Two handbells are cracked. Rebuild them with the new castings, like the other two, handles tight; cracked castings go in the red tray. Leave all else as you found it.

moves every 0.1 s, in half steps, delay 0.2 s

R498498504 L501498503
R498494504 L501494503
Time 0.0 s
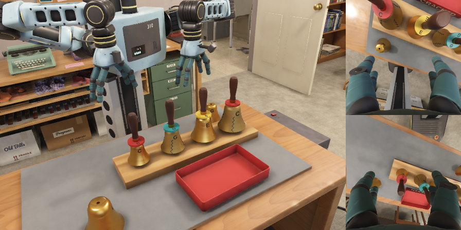C530 R450575437500600500568500574112t519434631i519566631m481566631r481434631e375523453 L513585477500600500433500426112t519566631i519434631m481434631r481566631e549539544

R501480503e503480499 L501480503e498482499
R501462503e503462499 L498462504e498464499
R501444503e503448499 L498444504e498450499
R498438504e502444501 L498440504e498446499
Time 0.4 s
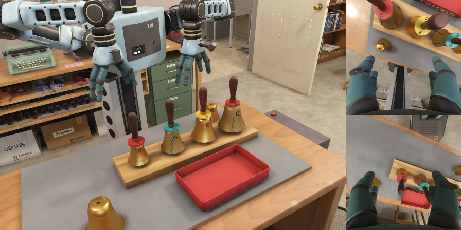C530 R450572437500600500568500574112t519434631i519566631m481566631r481434631e375521453 L513581477500600500433500426112t519566631i519434631m481434631r481566631e549537544

R498438504e502444501 L500440504e498446499
R499444502e503446499 L501446503e500448500
R501452503e501448498 L501452503e500450500
R501464503e500456496 L501464503e503458499
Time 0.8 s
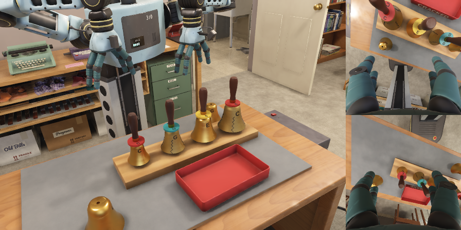C530 R450563437500600500568500574112t519434631i519566631m481566631r481434631e375512453 L513572477500600500433500426112t519566631i519434631m481434631r481566631e549528544

hold
hold
hold
hold
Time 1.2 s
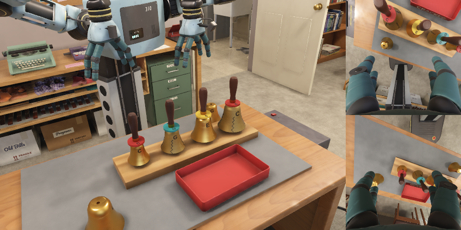C530 R450558437500600500568500574112t519434631i519566631m481566631r481434631e375506453 L513568477500600500433500426112t519566631i519434631m481434631r481566631e549522544

hold
B506501500
B516503500
B523504500
B521504500
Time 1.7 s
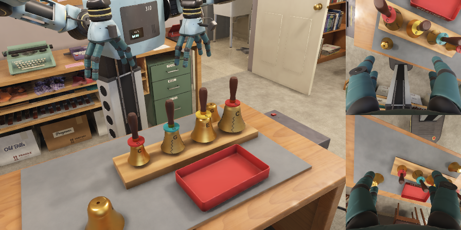C530 R451558436501600500568500574112t519434631i519566631m481566631r481434631e378506451 L514567476500600500433500426112t519566631i519434631m481434631r481566631e552522542

hold
hold
hold
hold
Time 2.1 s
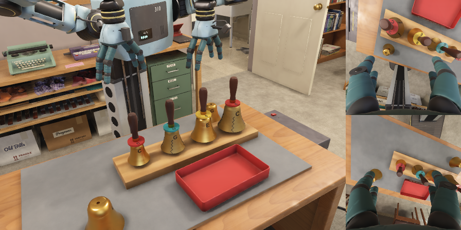C530 R459559432500600500568500574112t519434631i519566631m481566631r481434631e382507448 L522568472499600501433500426112t519566631i519434631m481434631r481566631e557522539

hold
hold
hold
hold
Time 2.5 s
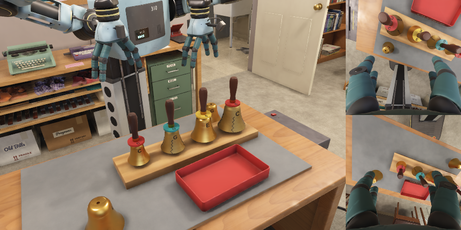C530 R457558433500600500568500574112t519434631i519566631m481566631r481434631e383506448 L520568473500600500433500426112t519566631i519434631m481434631r481566631e556522539

hold
hold
hold
hold
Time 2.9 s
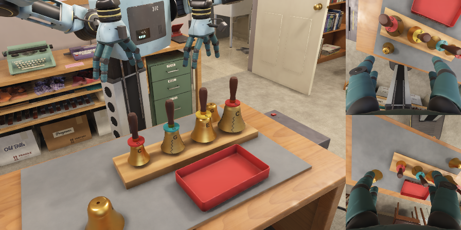C530 R457558433500600500568500574112t519434631i519566631m481566631r481434631e382506448 L520567473500600500433500426112t519566631i519434631m481434631r481566631e557522539

Rt500506500i500494500m500494500r500506500 L514502499500530500500t500494500i500506500m500506500r500494500
Rt500512500i500488500m500488500r500512500 L524506497500562500500t500488500i500512500m500512500r500488500
Rt500512500 L537508495500594500500t500488500i500512500m500512500r500488500
Rt500511500i500489500m500489500r500511500 L545510492500614500500t500489500i500511500m500511500r500489500
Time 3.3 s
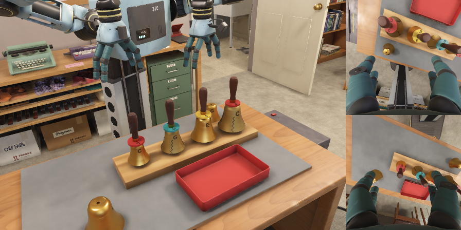C530 R457558433500600500568500574105t519440632i519561632m481561632r481439632e382506448 L522568472500600500423500436106t519561631i519439631m481439631r481561631e557523539

Rt500511500i500489500m500489500r500511500 L549512490499624502500t500489500i500511500m500511500r500489500
Rt500511500i500489500m500489500r500511500 L551512489497628501500t500489500i500511500m500511500r500489500
Rt500511500i500489500m500489500r500511500 L551512489498628499500t500489500i500511500m500511500r500489500
Rt500511500i500490500m500490500r500510500 L551512489498628499500t500489500i500511500m500511500r500489500
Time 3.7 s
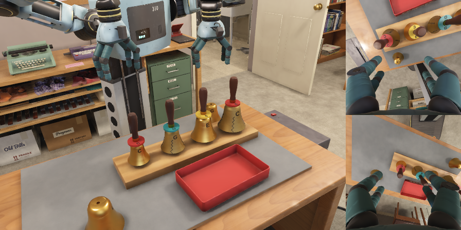C530 R457558433500600500568500574075t519455631i519546632m481546632r481454632e382506448 L531570470499600500400499509075t519545631i519454631m481454631r481547631e558526540

Rt500511500i500489500m500489500r500511500 L551512489498630499500t500489500i500511500m500511500r500489500
Rt500511500i500489500m500489500r500511500 L551514489500630500500t500488500i500511500m500511500r500489500
Rt500512500i500489500m500489500r500511500 L550514488500630500500t500488500i500512500m500512500r500488500
Rt500512499i500488499m500488499r500512499 L546516491498628499500t500488500i500512500m500512500r500488500
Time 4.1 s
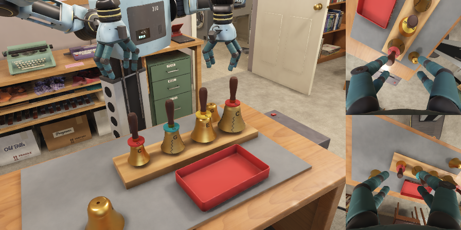C530 R457558433500600500568500574053t519467632i519536632m481536632r481464632e382506448 L538572467499600500426500568053t519533631i519464632m481464632r481536631e559529541

Rt500506499i500488499m500488499r500512499 L540518492498622499500t500494500i500512500m500512500r500488500
Rt500505500i500494500m500494500r500506500 L532518495498608499500t500495500i500506500m500506500r500494500
Ri500495500m500495500r500505500 L522512498498574499500i500502499m500502499r500498499
Rt500504499i500495499m500495499r500505499 Lt500492498i500509497m500509497r500491497
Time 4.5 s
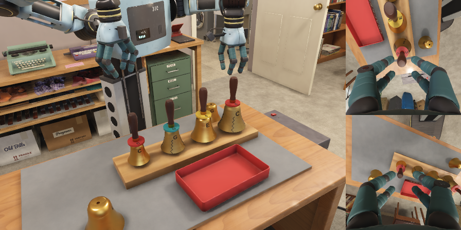C530 R457558433500600500568500574031t519477631i519524631m481524631r481476631e382506448 L546575465499600500488500599030t519523631i519476632m481476632r481524632e559531540

Rt500512496i500482494m500482494r500518494 L504502502500514500500t500499500i500503500m500503500r500497500
Rt500501500i500498500m500498500r500502500 Li500502500m500502500r500498500
Rt500497501i500502501m500502501r500498501
Rt500494502
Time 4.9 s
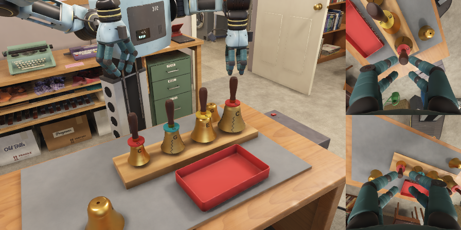C530 R457558433500600500568500574014t519484630i519515629m481515629r481485629e382506448 L547576465499600500505500600024t519520631i519480631m481480631r481520631e559531540

hold
hold
R499498506 L499496506
hold
hold
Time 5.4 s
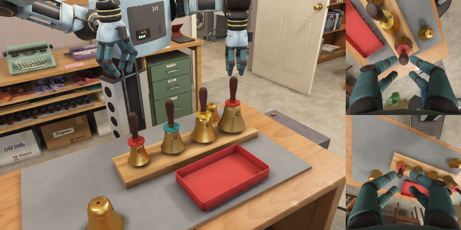C530 R457558433500600500568500574024t519480631i519520631m481520631r481480631e382506448 L547576465499600500505500600025t519521631i519480631m481480631r481520631e559531540

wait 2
R498498504
R498498504501502498500
R496500498502506496500
R493502492504512493500
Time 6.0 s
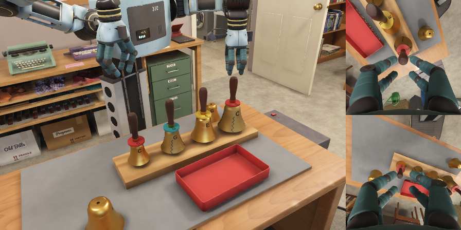C530 R457558433500600500568500574024t519480631i519520631m481520631r481480631e382507448 L547576465499600500505500600025t519521631i519480631m481480631r481520631e559531541

R491506486508520489500e480544491
R493510483513524484500e478562486
R499516481517528482500e482580479
R509524484519528481500e489592474
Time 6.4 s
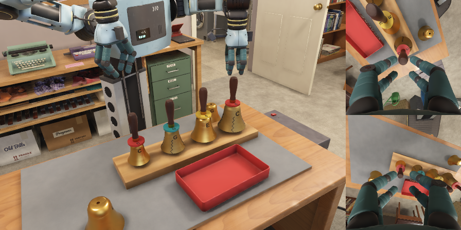C530 R456559432505600503573494568025t519480631i519520631m481520631r481480631e379513448 L547576466499600500505500600025t519521631i519480631m481480631r481520631e559531541

R524530490521526482500e505596466
R543532500524520485500e523600453
R562532511522512489500e547594446
R578528519518506496500
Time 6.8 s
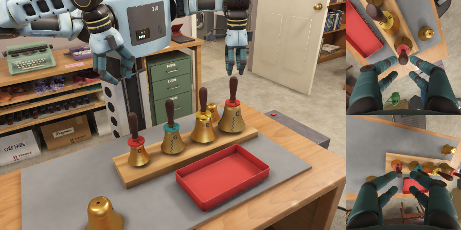C530 R458563428518597513581478554025t519480631i519520631m481520631r481480631e378528443 L547576465499600500505500600025t519521631i519480631m481480631r481520631e559531541

R589522529511500501500e593576437
R593514534502496508500e602536441
R591506538493492512500e603490448
R583498536486492517500e603470456
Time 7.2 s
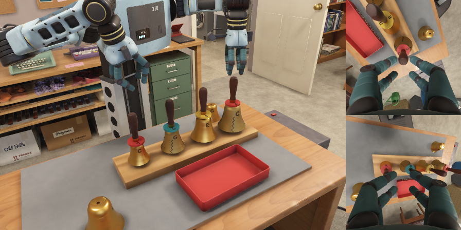C530 R473568432520595523582471549025t519480631i519520631m481520631r481480631e392541433 L547576465500600500505500600025t519521631i519480631m481480631r481520631e559531541

R571492529478494520500e599456467 Le498500499
R558490522473496520500e589452478
R546488516473498517500e577448487
R534488509474500515500e560450494
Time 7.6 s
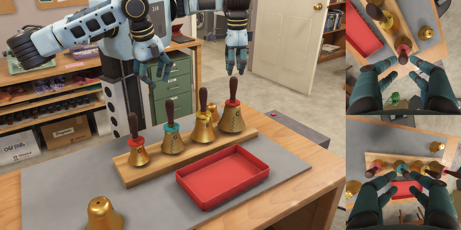C530 R486568436508599514583485554025t519480631i519520631m481520631r481480631e409535426 L547576465499600500505500600025t519521631i519480631m481480631r481520631e559531541

R522488505478502511500e544458499
R512490502485502508500
R506494501492500502500
hold
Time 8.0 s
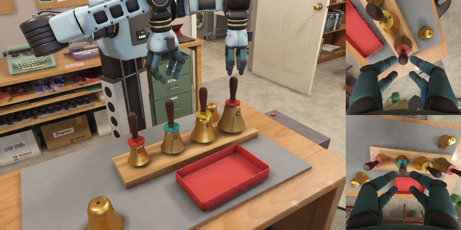C530 R491566437501600502584498555025t519480631i519520631m481520631r481480631e417528426 L547576465499600500505500600025t519521631i519480631m481480631r481520631e559531541

hold
hold
R500508504500502500500t500504500i500496500m500496500r500504500 L498510504t500496499i500503500m500503500r500496500
R500522504t500508498i500488496m500488496r500512496 L498524504t500492497i500511497m500511497r500489497
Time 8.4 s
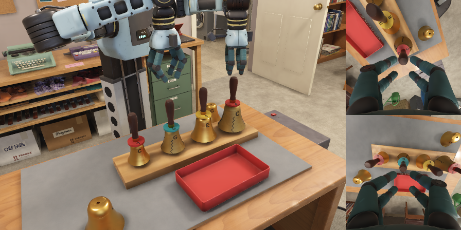C530 R491566436500600500584500555025t519480631i519520631m481520631r481480631e418528426 L547576465499600500505500600025t519520631i519480631m481480631r481520631e559531541

R498540504500504500500t500503500i500497500m500497500r500503500 L498542504500498500500t500497500i500503500m500503500r500497500
R498556504500506500500t500510496i500484494m500484494r500516494 L498552504500496500500t500491497i500514495m500514495r500487495
R498574504500508500500t500499501i500501501m500501501r500499501 L498552504t500502501i500498501m500498501r500502501
R499584502500508500500t500498502i500504502m500504502r500496502 L498542504t500502501r500503502
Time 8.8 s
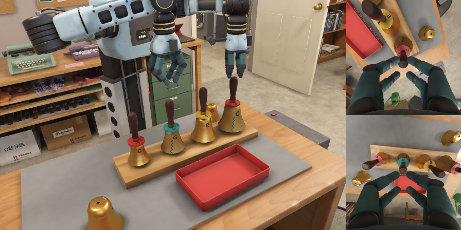C530 R491572437500600500585500553011t519486630i519513629m481513629r481487629e417530425 L547582465499600500504500600012t519515630i519486630m481486630r481514630e560534541

R498584504500508500500t500495502i500508503m500508503r500492503 L500526504498498499500i500493503m500493503
R498576504498508499500t500497501
R498560504498506499500 Li500498501m500498501
R498542504 L501500503500500500500r500501500
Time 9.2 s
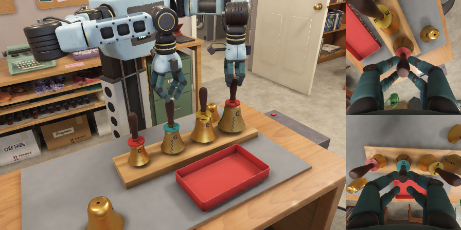C530 R491586437500600500587500549016t519484631i519516631m481516631r481484631e416535425 L547587465500600500503500600016t519516631i519484631m481484631r481516631e560536541

R499524502
hold
hold
hold
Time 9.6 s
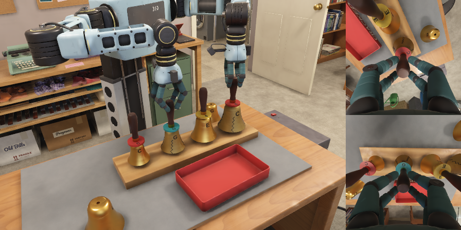C530 R491591437500600500588500548017t519483631i519516631m481516631r481484631e416537425 L547587465500600500503500600017t519517631i519484631m481483631r481517631e560536541

L498498504
hold
Rt500505500i500495500m500495500r500505500 Lt500495500i500505500m500505500r500495500
L501500503500498500500
R500498504500498500500t500505500 L501500503500496500500t500495500i500505500m500505500r500495500
R500498504500496500500t500505500i500495500m500495500r500505500 L500500504500496500500t500495500i500505500m500505500r500495500
Rt500505500i500495500m500495500r500505500 L498498504500496500500t500495500i500505500m500505500r500495500
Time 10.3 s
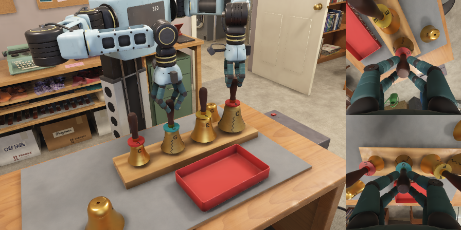C530 R491592437500600500588500548008t519488631i519512631m481512631r481488631e416537425 L547587465500600500502500600008t519512631i519488631m481488631r481513631e560536541

R499498502500496500500t500505500 L498498504500496500500t500495500i500505500m500505500r500495500
R499498502500472500500t500505500i500495500m500495500r500505500 L499498502500472500500t500495500i500505500m500501500r500497500
R499498502500430500500t500503500i500497500r500503500 L501498503500430500500t500493497i500510495m500511495r500489495
R501498503500390500500t500513493i500481490m500480490r500520490e504496500 L501498503500390500500t500481489i500529482m500530482r500471482
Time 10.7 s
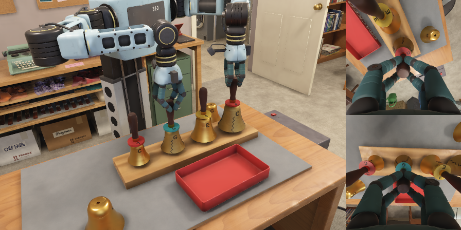C530 R491591437500600500586500550001t519492631i519509631m481509631r481491631e416537425 L546587465500600500499500600001t519508631i519491632m481490632r481509632e560536541

R501498503500368500500t500525484i500464474m500464474r500536474 L500498504500368500500t500471479i500541465m500543465r500459465
R500498504500360500500t499532475i500455458m500457459r500544458 L498498504500360500500t500469477i500543461m500543461r500458461
R498496504500358500500t499530477i500456460m500459461r500543460 L498496504500358500500i500542461
R498496504500358500500t499529478i500457460 L498496504498358499500t499471478
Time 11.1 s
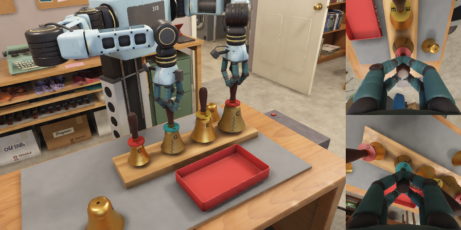C530 R491592436500600500542500591000t519497630i519506631m481504630r481494631e416536425 L547588465500600500442499582000t519504630i519495630m481495630r481505630e560536541

R498496504500358500500 L500496504498358499500
R500496504500358500500 L500496504500358500500
R500496504500358500500 L500496504500358500500
R500496504500358500500 L498496504500358500500
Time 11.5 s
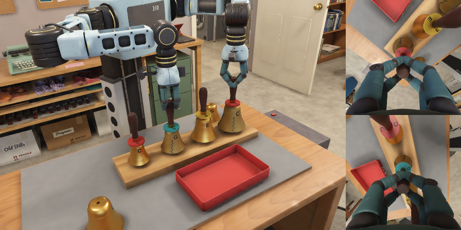C530 R491592436500600500462500593000t520497629i519506631m481503630r481494631e416537425 L547588465500600500401500513000t519504629i519495630m481495630r481504630e560536541

R498496504500358500500 L498496504500358500500
R498496504500356500500 L500496504500358500500
R498496504500356500500 L500496504500358500500
R500496504500358500500 L500496504500356500500
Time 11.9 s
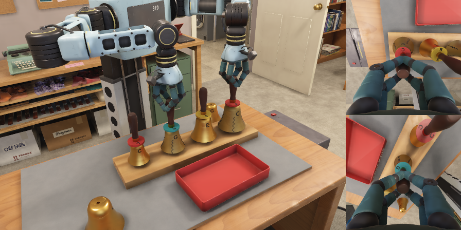C530 R491592437500600500406500535000t520497629i519506631m481503630r481494631e416538425 L547588465500600500423500436000t519504629i519495630m481495630r481504630e560536541

R500496504500358500500 L498496504500356500500
R501496503500358500500 L498496504500358500500
R499496502501356498500 L498496504500358500500
R499496502501358498500 L498496504500358500500
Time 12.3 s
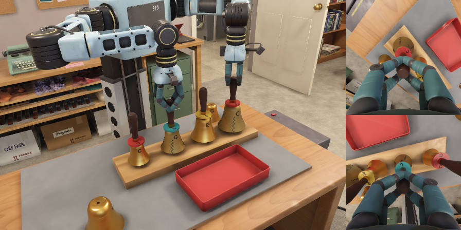C530 R491592437499600500411500455000t520497629i519506631m481503630r481494631e416539425 L547588465500600500495500400000t519504629i519495630m481495630r481504630e560537541

R498496504501358498500 L498496504500358500500
R500496504500358500500 L500496504500358500500
R500496504500356500500e507502499 L500496504500358500500e497492496
R500496504500356500500 L500496504500356500500
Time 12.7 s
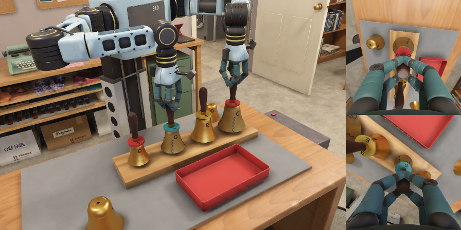C530 R491592436500600500483500402000t520497629i519506631m481503630r481494631e416539425 L546588465500600500577500436000t519504629i519495630m481495630r481504630e560537541

R498496504500358500500 L500496504500356500500
R498496504500358500500 L498496504499358502500
R499496502500358500500 L498496504499358502500
R501496503500358500500 L498496504500358500500
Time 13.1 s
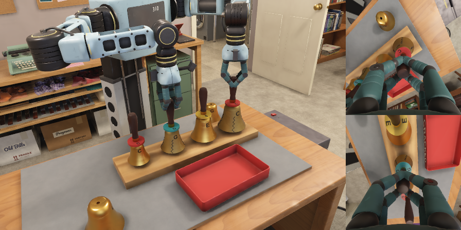C530 R491592437500600500552500415000t520497629i519506631m481503630r481494631e416540425 L547588465500600500600500503000t519504629i519495630m481495630r481504630e560536541

R500496504500358500500 L500496504500358500500
R500496504500382500500 L500496504500382500500
R498496504500426500500 L500496504500426500500
Re505470498
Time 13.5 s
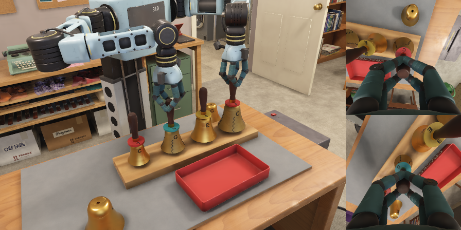C530 R491592437500600500598500480000t520497629i519506631m481503630r481494631e416540425 L546587465500600500566500575000t519504629i519495630m481495630r481504630e560536541

R498496504500488500500
Re505470498
hold
hold
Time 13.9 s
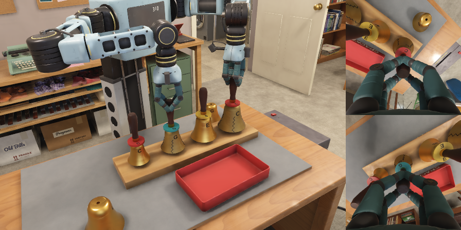C530 R491592436500600500600500503000t520497629i519506631m481503630r481494631e415540425 L547587465500600500548500588000t519504629i519495630m481495630r481504630e560536541

hold
hold
L498494504
R500494504
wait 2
R498494504500504500500t499525482i500460466m500463467r500539466 L500494504500502500500t499474482i500538467m500538467r500462467
R498494504500514500500t499510492i500477484m500480485r500522484 L500494504500512500500t499489492i500521485m500521485r500479485
R498494504500552500500t499491500i500503498m500506499r500496498 L500494504500550500500t500508500i500496498m500496498r500505498
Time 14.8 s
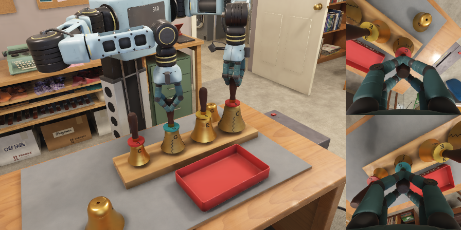C530 R491591437500600500600500502000t520497629i519506631m481503630r481494631e416540425 L546587465500600500548500588000t519504629i519495630m481495630r481505630e560536541

R498496504500592500500t499484501i500513500m500516501r500486500 L498494504498594499500t500515502i500486501m500485501r500515501
R500498504500624500500t499486502r500487501 L498496504497624501500
R500498504500636500500t499489502i500512502r500488502 L498496504499638502500t500511501i500487501m500486502r500512502
R501498503500642500500t499495501r500490502 L500500504500642500500t500504500i500494500m500493501r500506501
